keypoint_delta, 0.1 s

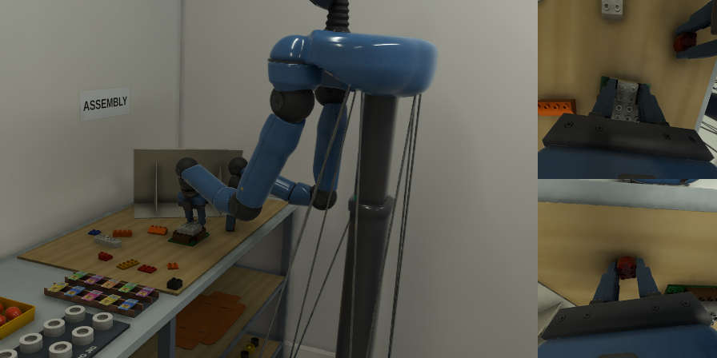R -103 661 1872, -9 100 1, -11 0 -99, 30. L -221 632 1812, 12 94 32, 93 0 -36, 37. Base. Camera 690, 1 25 97, 100 -6 0

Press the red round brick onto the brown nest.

R500500500497500470503501530 L496480498499502499500500502 B500500500
